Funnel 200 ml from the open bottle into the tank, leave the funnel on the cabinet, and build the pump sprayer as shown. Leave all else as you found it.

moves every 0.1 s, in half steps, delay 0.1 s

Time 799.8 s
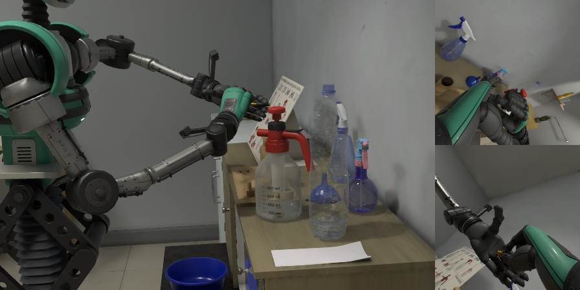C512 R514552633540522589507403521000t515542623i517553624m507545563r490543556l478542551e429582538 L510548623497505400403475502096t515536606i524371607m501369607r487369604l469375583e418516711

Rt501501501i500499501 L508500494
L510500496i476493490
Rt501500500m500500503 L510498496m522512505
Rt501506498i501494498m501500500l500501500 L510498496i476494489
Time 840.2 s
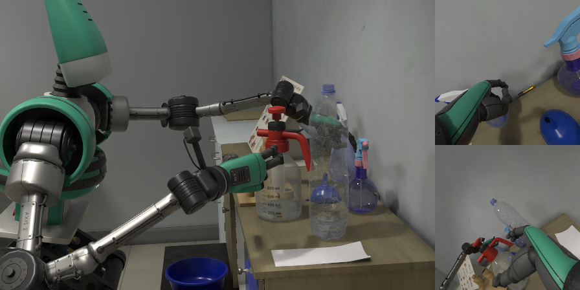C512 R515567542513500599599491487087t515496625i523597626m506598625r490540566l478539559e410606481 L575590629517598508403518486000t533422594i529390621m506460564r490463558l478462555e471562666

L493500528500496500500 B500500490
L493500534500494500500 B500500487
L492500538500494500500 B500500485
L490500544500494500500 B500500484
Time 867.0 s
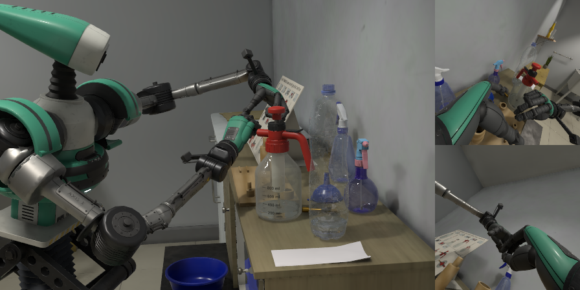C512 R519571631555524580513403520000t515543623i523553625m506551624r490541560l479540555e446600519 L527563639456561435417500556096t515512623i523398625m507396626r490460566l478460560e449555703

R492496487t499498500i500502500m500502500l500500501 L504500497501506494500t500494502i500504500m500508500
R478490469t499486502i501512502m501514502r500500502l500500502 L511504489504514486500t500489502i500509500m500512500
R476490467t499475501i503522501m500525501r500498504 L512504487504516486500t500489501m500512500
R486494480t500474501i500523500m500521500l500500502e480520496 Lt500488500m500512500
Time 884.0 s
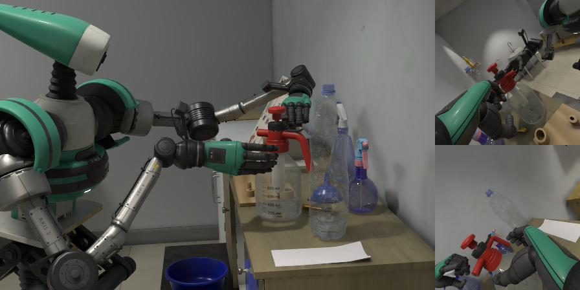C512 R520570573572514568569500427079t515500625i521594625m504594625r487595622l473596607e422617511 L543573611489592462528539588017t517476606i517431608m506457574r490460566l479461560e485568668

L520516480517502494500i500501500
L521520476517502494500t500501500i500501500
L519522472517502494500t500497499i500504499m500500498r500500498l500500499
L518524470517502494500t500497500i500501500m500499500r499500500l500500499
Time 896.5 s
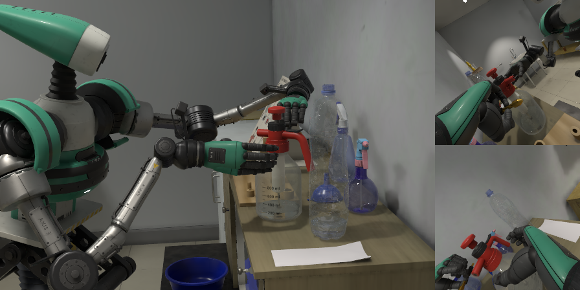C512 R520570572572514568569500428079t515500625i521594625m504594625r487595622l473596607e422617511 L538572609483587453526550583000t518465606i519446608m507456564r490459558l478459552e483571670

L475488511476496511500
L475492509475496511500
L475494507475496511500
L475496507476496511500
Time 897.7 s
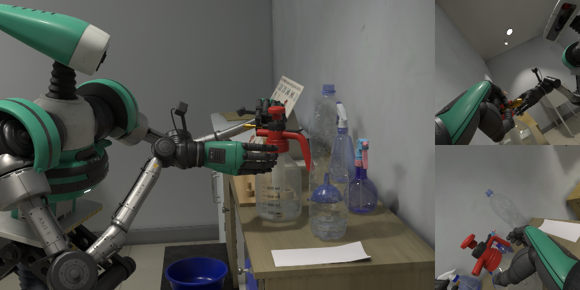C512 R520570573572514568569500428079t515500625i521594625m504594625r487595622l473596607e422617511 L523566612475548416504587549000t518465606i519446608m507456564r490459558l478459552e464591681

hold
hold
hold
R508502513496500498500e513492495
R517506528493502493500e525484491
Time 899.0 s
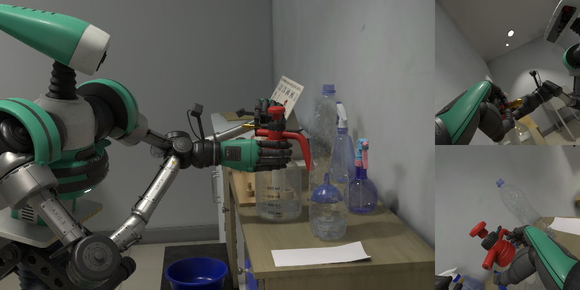C512 R530572584573514567568493427079t515500625i521594625m504594625r487595622l473596607e433611513 L523566612474547416503588548000t518465606i519446608m507456564r490458558l478459552e464593681

hold
hold
hold
R500500498
Rt500501500i500497500m500497500r500498500l500498501
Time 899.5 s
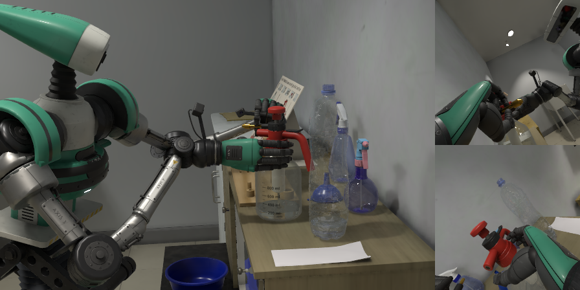C512 R530572584573514567568493427079t515500625i521594625m504594625r487595622l473596607e433611514 L523566612474547416504588548000t518465606i519446607m507456564r490458558l478459552e464593681

Rt500506500i500491500m500492500r500492500l500493503
Rt500510500i500488500m500488500r500488500l500489502
Rt500509500i500488500m500488500r500488500l500489502
Rt500509500i500495500m500494500r500490500l500495500
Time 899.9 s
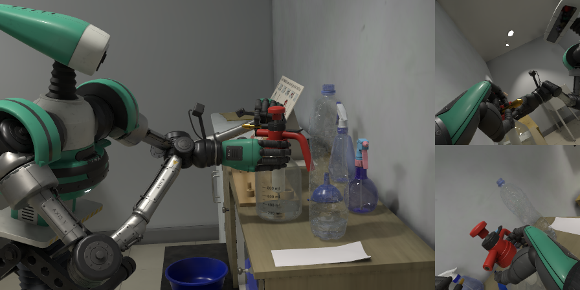C512 R531572584573514567568493427064t515507625i521585625m504585626r487586622l473587609e433611514 L523566612474547416504588548000t518465606i519446607m507456564r490458558l478459552e464593681

Rt500508500i500502500m500495500r500495500l500503500
Rt500501500i500498500m500499500r500495500l500501500
Rt501513498i500490499m500496499r500497500
Rt502529494i500481498m500491498r500495499l500499500
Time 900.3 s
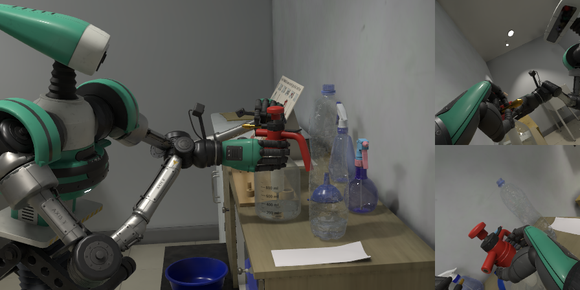C512 R531572584573514567568493427055t515512625i521582625m504581626r487580622l473586609e433611514 L523566612474547416503588548000t518465606i519446607m507456564r490458558l478459552e464593681

Rt503539489i499479496m500489497r500494499l500499500
Rt502533492i499481497m500491498
Ri499479497m500487498r500495499
Rt502527494i500481497m500488498
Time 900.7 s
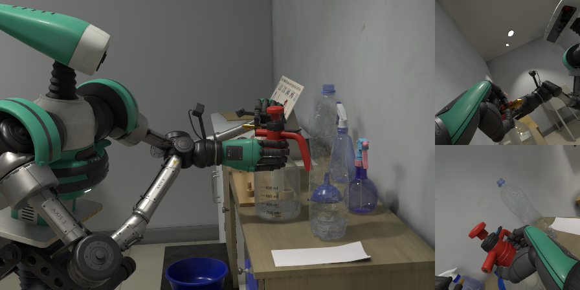C512 R531572584573514567568493427050t515515625i520580625m504580625r487580622l473584609e433611514 L523566612474547416503588548000t518465606i519446607m507456564r490458558l478459552e464593681

Rt501522496i500484498m500490499r500496500
R500500500500500500500t501516497i500488498m500492498r500498500
Rt500512498i500491499m500494499
Rt500509499i500492499m500495499
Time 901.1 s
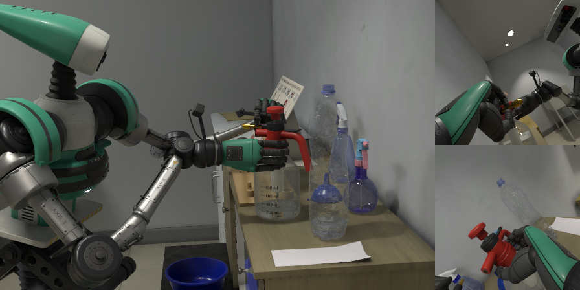C512 R531572584573514567568493427051t515513624i521579625m504578626r487579622l473584609e433611514 L523566612474547416503588548000t518465606i519446607m507456564r490458558l478459552e464593681

Rt500509499i500493499l499501500
Rt500513499i500492499
Rt500517498i500491499m500494499
R504496500500496500500t500518498i500490499r500498500
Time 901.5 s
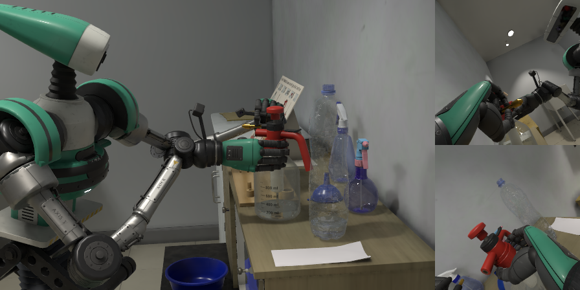C512 R531572584573514567568493427051t515512624i521579625m504578625r487579622l472585609e433611514 L523566612474547416503588548000t518465606i519446607m507456564r490458558l478459552e464593681

R508492499500492500500
R514492498500488500500
R519494496500484498500t501516498 Lt500496498i501503499
R521494496500482498500
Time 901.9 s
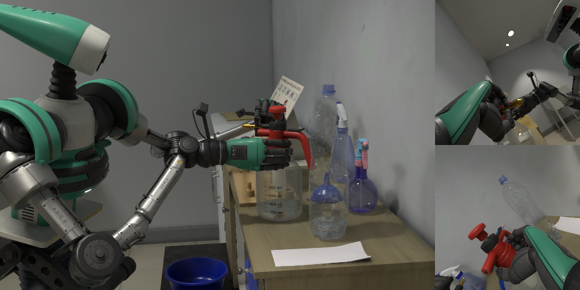C512 R533571584569514571572493431051t514512624i521579625m504578626r487578622l472585609e434610512 L523566612474547416503588548000t518465606i519446607m507456564r490458558l478459552e464593681

R518494498500480500500
R518496498500480500500
R518496498500482498500 L496498500
R519496496500482500500t503516498i500491499 L485498490e493514495
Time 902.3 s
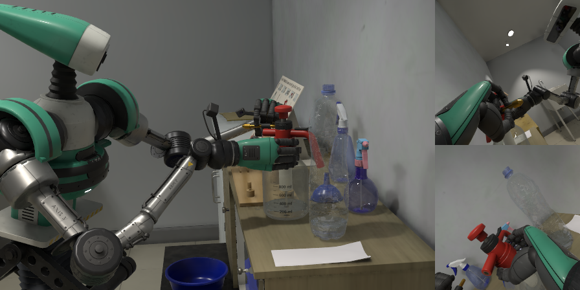C512 R537571584558514580581493442051t514512624i521578625m504578626r487578622l472585609e436606507 L523566612474547416503588548000t518465606i520446608m507456564r490458558l478459552e464593681

R517494496500482500500 L474496483e487526490
R510498497500488500500 L468496480
R504504498500494498500 L466496480
L464496480
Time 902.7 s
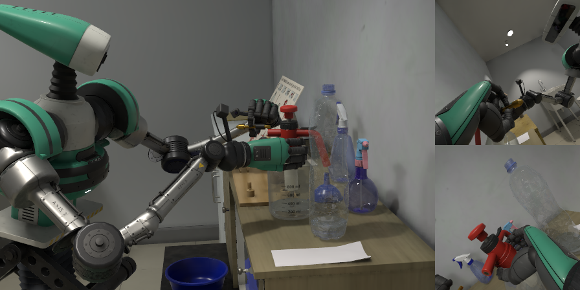C512 R540571584550514585587493450051t514512624i521578625m504578626r487578622l472585609e438602502 L519566609474547416503588548000t518465606i520446608m507456564r490458558l478459552e461596680

L466496480
L466496480
L468496478
L469496476
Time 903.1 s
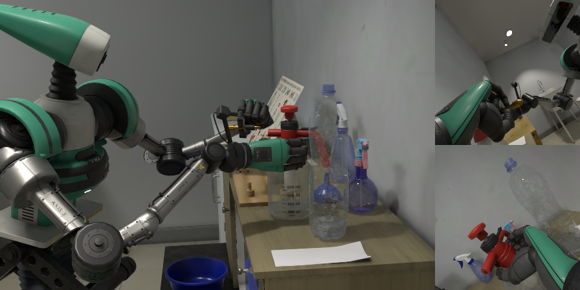C512 R540572584549514586587493451051t515512624i521579625m504578626r488578622l472585609e438602502 L511565604474547416504588548000t518465606i520446608m507456564r490458558l478459552e458598681

L471496474
L481498474
L493498473
L505498472
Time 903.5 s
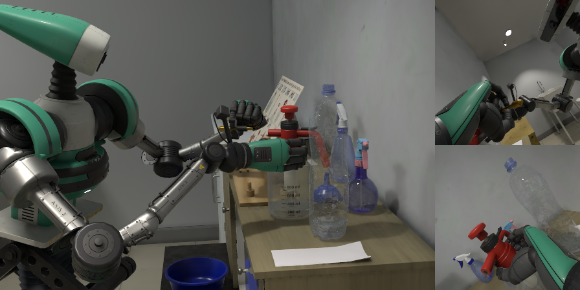C512 R540572584549514586587493451051t515512624i521579625m504578626r488578622l472585609e438602502 L507565598474547416504587548000t518465606i520446608m507456564r490458558l478459552e456600681

L511498473
L515500476
L513498477
L508498487
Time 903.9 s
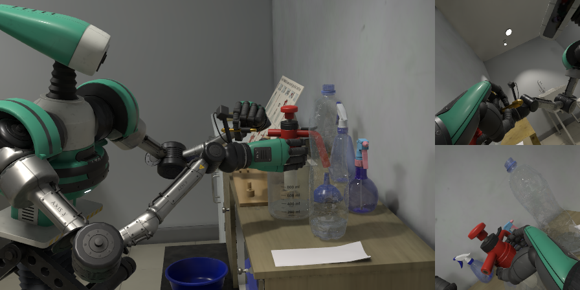C512 R540572584549514586587493451051t515512624i521579625m504578626r488578622l472585609e438602502 L509565593474547416504588548000t518465606i520446608m507456564r490458558l478459552e459600678

hold
hold
hold
hold
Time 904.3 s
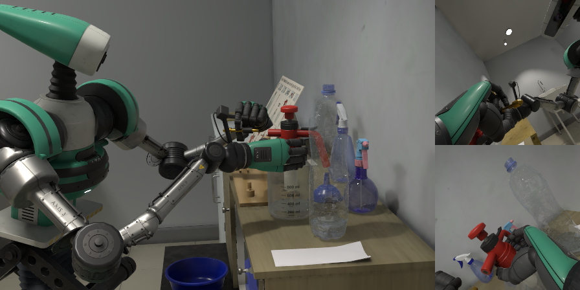C512 R540572584549514586587493451051t515512624i521579625m504578626r488578622l472585609e438602502 L510565592474547416504588548000t518465606i520446608m507456564r490458558l478459552e460600677

L504500498500498500500e502494504
L510502497500496500500
L512502497500496500500
L511504495500496500500
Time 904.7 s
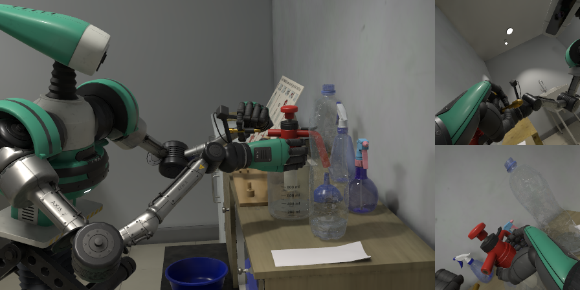C512 R540572584549514586587493451051t515512624i521579625m504578626r488578622l472585609e438602502 L512565591475547415503588548000t518465606i520446608m507456564r490458558l478459552e461600677

L511504495500496500500
L510502497500496502500
L508500499
L502500498500498500500
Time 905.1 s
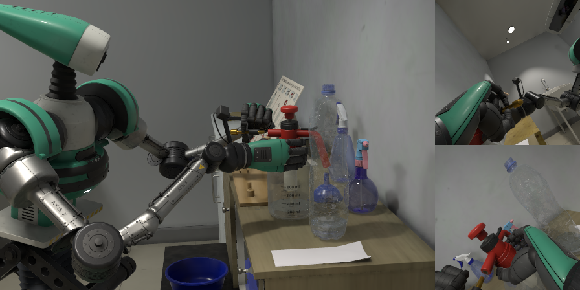C512 R540572584549514586587493451051t515512624i521579625m504578626r488578622l472585609e438602502 L514566591477547415501588548000t518465606i520446608m507456564r490458558l478459552e461600676

hold
hold
hold
L502500502
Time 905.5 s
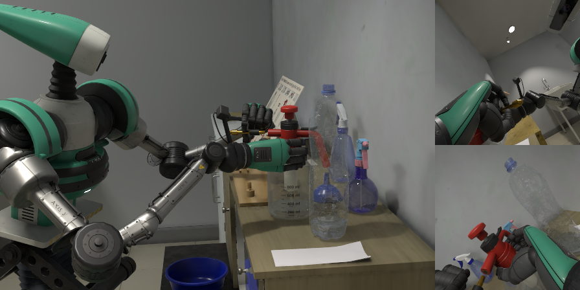C512 R540572584549514586587493451051t515512624i521579625m504578626r488578622l472585609e438602502 L514566591478547415501588548000t518465606i520446608m507456564r490458558l478459552e461600676

L506500501
L506502501t502497499i500503498
L506502501
hold
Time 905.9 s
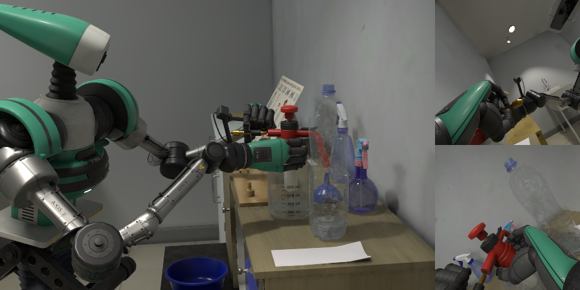C512 R540572584549514586587493451051t515512624i521579625m504578626r488578622l472585609e438602502 L515566591478547415501588548000t518465606i520446608m507456564r490458558l478459552e462600676

hold
hold
Rt500516499m501494499r499498500
hold
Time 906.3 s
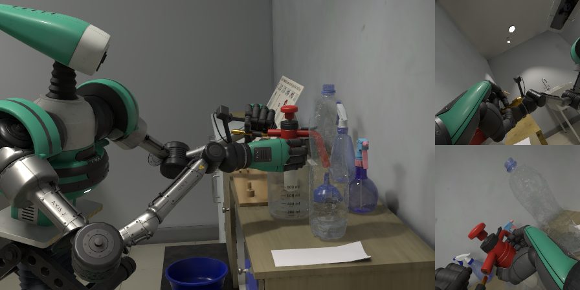C512 R540572584549514586587493451051t515512624i521579625m504578626r488578622l472585609e438602502 L516567591478547415501588548000t519465606i519446608m507456564r490458558l478459552e462600676

hold
L498498500500502496500
L498498500499504494500
L498498500497504494500t499496498
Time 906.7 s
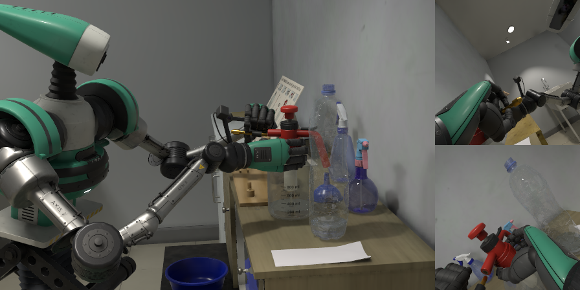C512 R540572584549514586587493451051t515512625i521579625m504578626r487578622l472585609e438602502 L515566591478548415503588548000t519465606i519446608m507456564r490458558l478459552e462600676

L498498498497504494500
L498498500497504492500
L498498500499504492500
L500498500499502492500
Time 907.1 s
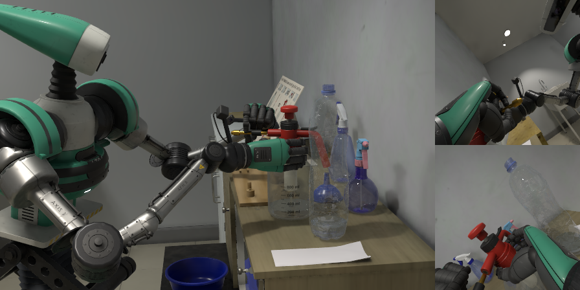C512 R540572584549514586587493451051t515512625i521579625m504578626r487578622l472585609e438602502 L515566591478547414508588546000t518465606i519446608m507456564r490458558l478459552e463600674

L498498498497502494500
L498498500498502496500
hold
hold
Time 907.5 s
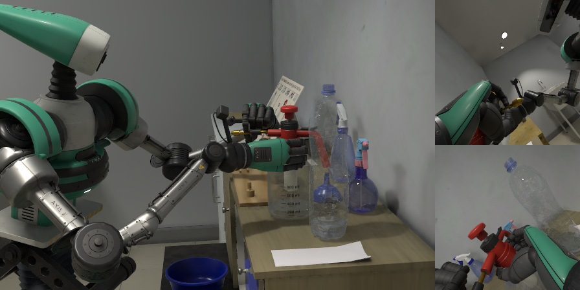C512 R540572584549514586587493451051t515512625i521579625m504578626r487578622l472585609e438602502 L515566590478547414512588545000t518465606i519446608m507456564r490458558l478459552e464601673

hold
hold
L500500500500500502500
L502500500
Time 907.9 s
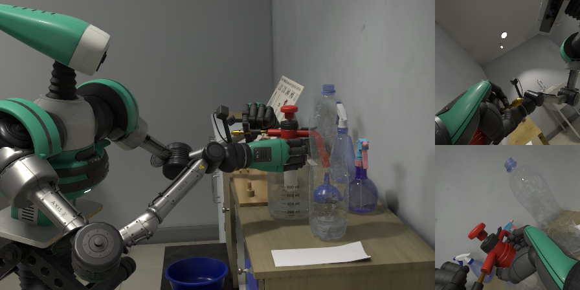C512 R540572584549514586587493451051t515512625i521579625m504578626r487578622l472585609e438602502 L515566590478547415513588545000t518465606i519446608m507456564r490458558l478459552e464600673

L502502500500500502500
L502500500502500502500
Rt500515498
hold
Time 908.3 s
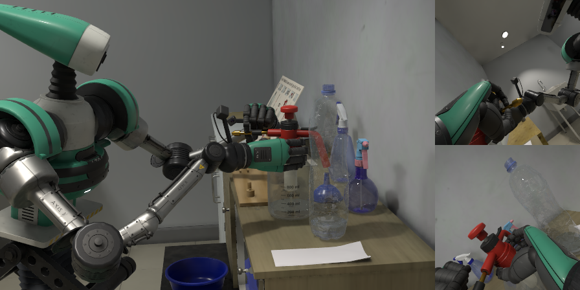C512 R540572584549514586587493451051t515512625i521579625m504578626r487578622l472585609e438602502 L516566591477547415511588546000t518465606i519446608m507456564r490458558l478459552e464600673

hold
Rt500517498
Rt500518498
hold
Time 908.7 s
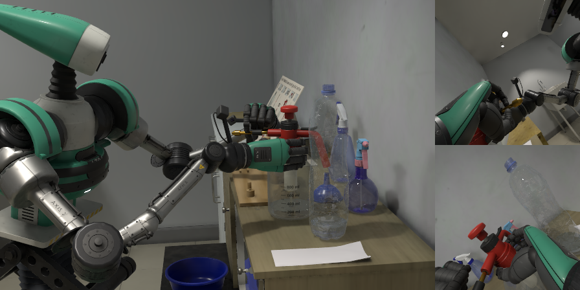C512 R540572584549514586587493451051t515512625i521579625m504578626r487578622l472585609e438602502 L516566591477547415511588546000t518465606i519446608m507456564r490458558l478459552e464600673

Rt500516498
hold
L500500500
hold
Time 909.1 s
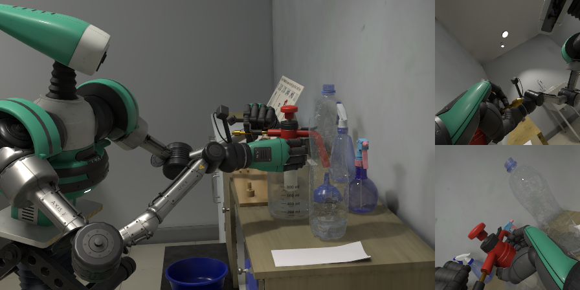C512 R540572584549514586587493451051t515512625i521579625m504578626r487578622l472585609e438602502 L516566591477547415511588546000t518465606i519446608m507456564r490458558l478459552e464600673

L502500500
L504500500
L504500498
L504500498
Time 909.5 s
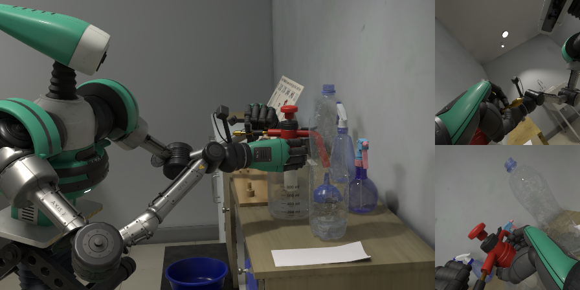C512 R540572584549514586587493451051t515512625i521579625m504578626r487578622l472585609e438602502 L516567591477547415511588546000t518465606i519446608m507456564r490458558l478459552e465600672

hold
L502500500
hold
hold
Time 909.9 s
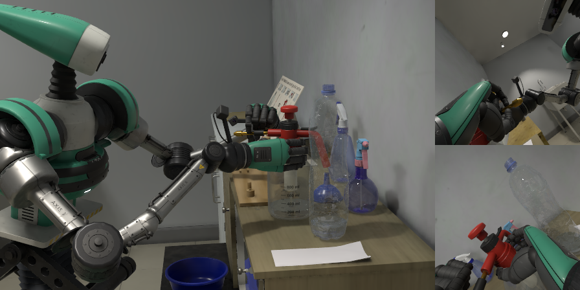C512 R540572584549514586587493451051t515512625i521579625m504578626r487578622l472585609e438602502 L517567590477547415511588546000t518465606i519446608m507456564r490458558l478459552e465600672

hold
hold
L500498500t501494497i501505497r500500499
Lt501493497i501506497m500499499r500499499l500500499
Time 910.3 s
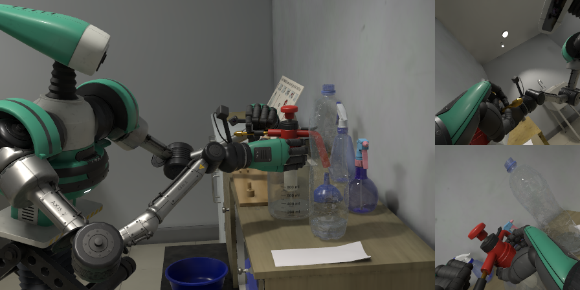C512 R540572584549514586587493451051t515512625i521579625m504578626r487578622l472585609e438602502 L517567590477547415511588546000t518465606i519446608m507456564r490458558l478459552e465600672

Rt500515499 L502498498
Lt500493497r500499499
L502500498i501506497m500500499
L504500498l500499500
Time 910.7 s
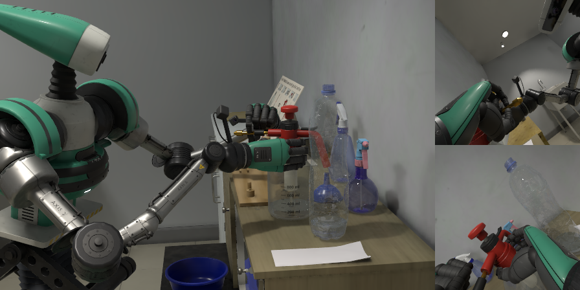C512 R540572584549514586587493451051t515512625i521579625m504578626r487578622l472585609e438602502 L517567590477547415511588546000t519464606i520446608m506455563r490457557l478459551e465600672

hold
L504500498
L504500498
Rt499515498i500491499 L504498498
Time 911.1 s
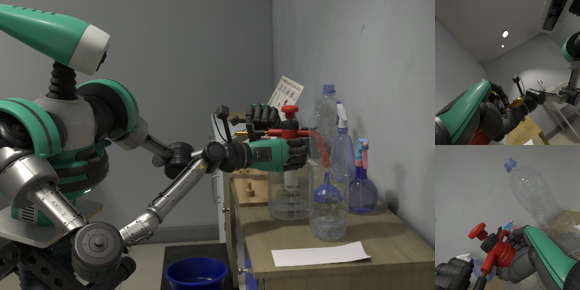C512 R540572584549514586587493451051t515512625i521579626m504578626r487578622l472585609e438602502 L518567590477547415511588546000t519464606i520446608m507455563r490457556l478458551e466600671

L504498500
hold
Rt499514498
hold
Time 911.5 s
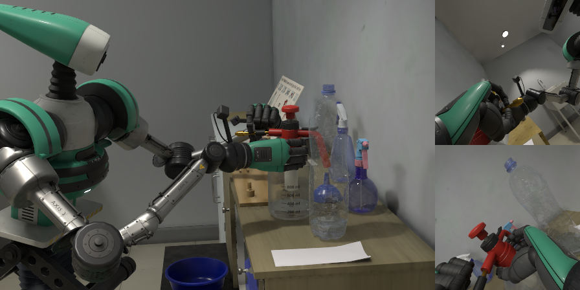C512 R540571584549514586587493451051t515513625i521579626m504578626r487578622l472585609e438602502 L518567590477547415511588546000t519464606i520446608m507455563r490457556l478458551e466600671

hold
hold
L504498498
R496500502
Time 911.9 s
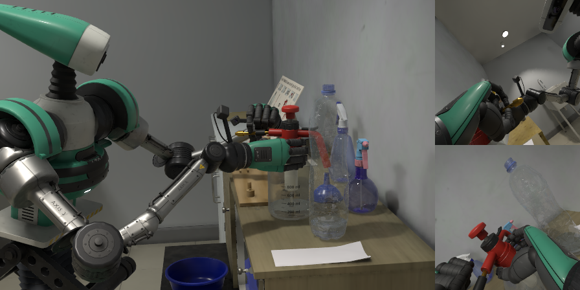C512 R540571584549514586587493451051t515513625i521579626m504578626r487578622l472585609e438602502 L518567590477547415511588546000t519464606i520446608m507455563r490457556l478458551e466600671

hold
R494500503 L504500498
hold
L502498498i500507496
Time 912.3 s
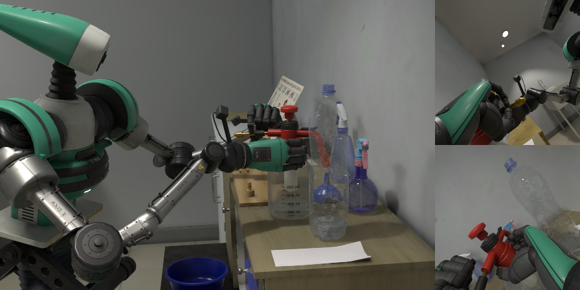C512 R540572584549514586587493451051t515513625i521580626m504579626r487578622l472585609e438602502 L519567590477547415511588546000t519464606i520446608m507455563r490457556l478458551e466600671

hold
hold
hold
hold
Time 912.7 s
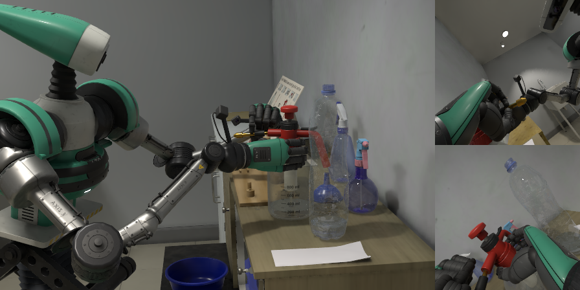C512 R539572584549514586587493451051t515513625i521580626m504579626r487578622l472585609e438602502 L519567590477547415511588546000t519463606i519446608m507455563r490457556l478458551e466600671

L502498500
L504498502
hold
L504496502
